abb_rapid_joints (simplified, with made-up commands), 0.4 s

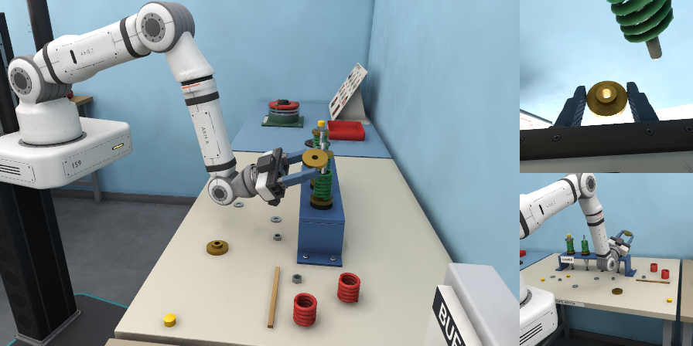R joints -1 66 99 2 -100 26, 775 1 229, 91 -3 41, -16 90 41, 51. Torso joints 591. Base. Camera 928 -724 507, -32 87 -38, 94 35 1
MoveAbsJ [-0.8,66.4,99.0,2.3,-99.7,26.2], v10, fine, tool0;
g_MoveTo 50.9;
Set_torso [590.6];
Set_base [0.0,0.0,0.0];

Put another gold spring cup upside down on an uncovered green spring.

MoveAbsJ [-0.1,66.1,101.1,-15.3,-105.6,4.6], v200, fine, tool0;
g_MoveTo 36.2;
Set_base [0.1,0.0,0.0];
